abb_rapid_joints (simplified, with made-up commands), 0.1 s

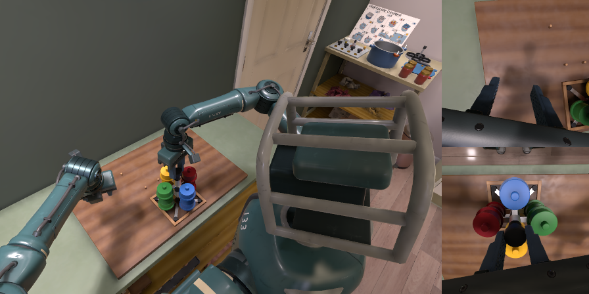R joints 105 16 -96 93 -75 87 -116, 434 -6 192, 0 1 -100, -21 98 1, 30. L joints 109 49 -109 102 90 -66 -147, 532 212 166, 33 -12 -94, -35 -94 -1, 50. Torso joints 432. Base. Camera 5 315 849, 44 -55 -71, -71 -70 9
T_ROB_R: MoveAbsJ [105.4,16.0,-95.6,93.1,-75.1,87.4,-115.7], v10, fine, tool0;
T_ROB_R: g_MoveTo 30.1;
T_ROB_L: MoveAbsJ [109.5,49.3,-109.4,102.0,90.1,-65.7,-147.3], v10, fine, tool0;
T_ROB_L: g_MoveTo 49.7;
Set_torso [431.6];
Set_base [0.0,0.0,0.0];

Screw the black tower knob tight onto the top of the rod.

T_ROB_R: MoveAbsJ [107.6,15.5,-98.3,92.8,-72.8,85.2,-90.5], v150, fine, tool0;
T_ROB_R: g_MoveTo 23.3;
T_ROB_L: MoveAbsJ [109.5,49.3,-109.4,101.9,90.3,-65.8,-147.5], v10, fine, tool0;
Set_torso [430.6];
Set_base [0.0,0.1,0.0];
